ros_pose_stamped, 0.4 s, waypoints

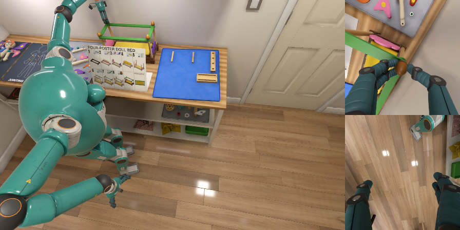R 112 -456 64, 1 1 -100, 64 77 1, 126, tips 0 -75 146, 12 74 147, -12 74 147. L 320 752 246, 1 -1 -100, 12 99 0, 16, tips 0 16 144, 12 -17 146, -12 -17 146. Base. Camera 365 -686 1024, 14 49 -86, 93 -36 -5
right_pose: {position: {x: 0.1116, y: -0.4556, z: 0.0638}, orientation: {x: 0.342, y: 0.940, z: 0.005, w: 0.001}}
right_gripper: {position: 0.1261}
right_thumb: {thumb_x: 0.0000, thumb_y: -0.0749, thumb_z: 0.1456}
right_index: {index_x: 0.0115, index_y: 0.0737, index_z: 0.1467}
right_middle: {middle_x: -0.0115, middle_y: 0.0737, middle_z: 0.1467}
left_pose: {position: {x: 0.3204, y: 0.7520, z: 0.2460}, orientation: {x: 0.062, y: 0.998, z: -0.003, w: 0.005}}
left_gripper: {position: 0.0157}
left_thumb: {thumb_x: 0.0000, thumb_y: 0.0159, thumb_z: 0.1444}
left_index: {index_x: 0.0115, index_y: -0.0173, index_z: 0.1458}
left_middle: {middle_x: -0.0115, middle_y: -0.0166, middle_z: 0.1457}
base: {forward: 0.0000, left: 0.0000, turn_left: 0.000}

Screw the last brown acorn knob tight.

right_pose: {position: {x: 0.1119, y: -0.4556, z: 0.0642}, orientation: {x: 0.335, y: 0.942, z: 0.003, w: 0.002}}
right_index: {index_x: 0.0115, index_y: 0.0736, index_z: 0.1468}
right_middle: {middle_x: -0.0115, middle_y: 0.0736, middle_z: 0.1468}
left_pose: {position: {x: 0.3228, y: 0.7512, z: 0.2454}, orientation: {x: 0.520, y: 0.854, z: -0.002, w: 0.006}}
left_gripper: {position: 0.0000}
left_thumb: {thumb_x: 0.0000, thumb_y: 0.0054, thumb_z: 0.1404}
left_index: {index_x: 0.0115, index_y: -0.0068, index_z: 0.1428}
left_middle: {middle_x: -0.0115, middle_y: -0.0071, middle_z: 0.1427}
